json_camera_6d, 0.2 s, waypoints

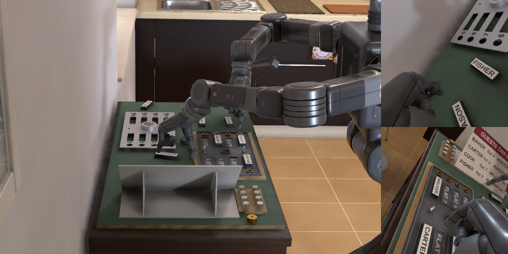R 159 -23 2005, -4 93 37, -18 36 -92, 50, tips 15 2 124, 15 91 125, 7 44 71, -10 40 62, -21 40 56. L -43 70 1781, -2 93 37, 89 18 -42, 63, tips 15 6 124, 15 -100 126, 6 -44 74, -10 -40 66, -22 -39 59. Base. Camera 804, 3 -93 -37
{"right": {"position": [0.159, -0.023, 2.005], "rotation": [0.983, 0.103, -0.149, -0.176, 0.356, -0.918], "gripper": 0.050, "thumb": [0.015, 0.002, 0.124], "index": [0.015, 0.091, 0.125], "middle": [0.007, 0.044, 0.071], "ring": [-0.010, 0.040, 0.062], "little": [-0.021, 0.040, 0.056]}, "left": {"position": [-0.043, 0.070, 1.781], "rotation": [0.452, -0.320, 0.832, 0.892, 0.180, -0.415], "gripper": 0.063, "thumb": [0.015, 0.006, 0.124], "index": [0.015, -0.100, 0.126], "middle": [0.006, -0.044, 0.074], "ring": [-0.010, -0.040, 0.066], "little": [-0.022, -0.039, 0.059]}, "base": [0.000, 0.000, 0.000]}

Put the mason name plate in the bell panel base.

{"right": {"position": [0.148, -0.072, 2.052], "rotation": [0.877, 0.203, -0.435, -0.479, 0.312, -0.820], "gripper": 0.050, "thumb": [0.015, 0.003, 0.124], "index": [0.015, 0.091, 0.125], "middle": [0.006, 0.043, 0.074], "ring": [-0.010, 0.040, 0.065], "little": [-0.022, 0.040, 0.058]}, "left": {"position": [-0.052, 0.093, 1.798], "rotation": [0.457, -0.317, 0.831, 0.889, 0.190, -0.416], "gripper": 0.062, "thumb": [0.015, 0.006, 0.124], "index": [0.015, -0.100, 0.126], "middle": [0.006, -0.044, 0.074], "ring": [-0.010, -0.040, 0.066], "little": [-0.021, -0.039, 0.059]}, "base": [0.000, 0.000, 0.000]}
